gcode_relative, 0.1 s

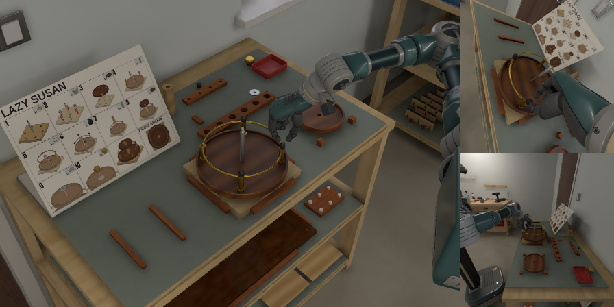R 471 -261 155, 0 -1 -100, 96 26 0, 4, tips 15 33 124, 16 61 125, 6 43 74, -10 41 66, -22 39 60. Base. Camera 302 715 1066, 22 -68 -70, -95 -30 0

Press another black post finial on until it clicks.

G91 G1 X0.0 Y0.0 Z0.0 A0.0 B0.0 C0.0 S0.0
M100 (thumb) 0.1 0.9 0.0
M100 (index) 0.0 -1.9 0.1
